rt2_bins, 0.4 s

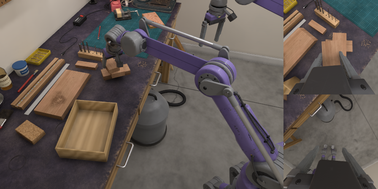R 485 1 237, 0 0 -100, 0 -100 0, 80. L 681 423 127, 47 1 -88, 2 -100 0, 54. Camera -150 689 803, 61 -32 -72, -47 -88 0

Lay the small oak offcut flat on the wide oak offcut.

0 128 128 128 128 128 128 0 165 98 110 129 127 101 113
